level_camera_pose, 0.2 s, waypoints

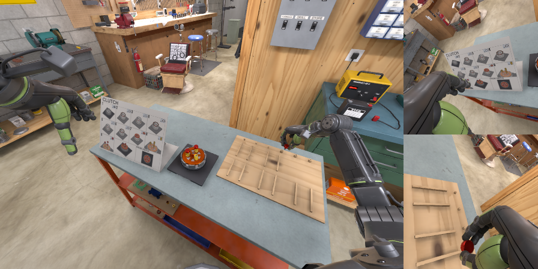R 398 513 487, 1 100 -1, -38 1 93, 15, tips 15 32 124, 24 61 125, 6 63 125, -10 43 56, -22 42 51. L -278 230 265, 0 100 0, 22 0 -97, 96, tips 15 12 123, 21 -106 124, 4 -106 125, -13 -107 122, -28 -104 102. Base. Camera 657, 0 67 74, 100 0 0
R599628372501600499462501593015t500500500i500500500m500500500r500500500l500500500 L431557316500600500522500403096t500500500i500500500m500500500r500500500l500500500 B500500500

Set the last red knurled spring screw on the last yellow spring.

R586628371500600499454501589001t501509498i499495498m501497499
